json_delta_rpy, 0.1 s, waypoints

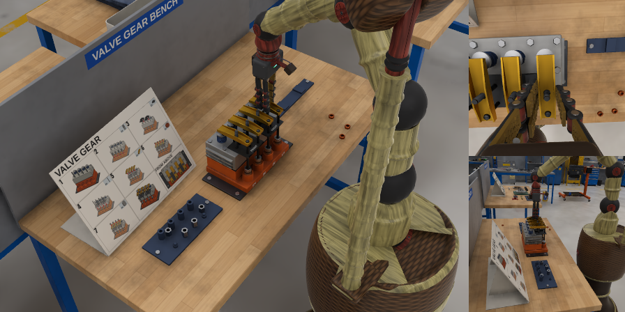R 537 -108 209, 0 -1 -100, 15 -99 1, 26. Base. Camera -424 941 1451, 50 -47 -72, -70 -71 -2

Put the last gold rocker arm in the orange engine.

{"arm": {"position": {"x": -0.5, "y": 0.3, "z": 0.2}, "rotation": {"roll": 0.0, "pitch": 0.1, "yaw": 0.0}, "grip": 0.28}, "base": {"forward": 0.8, "left": -1.0, "turn_left": 0.0}}
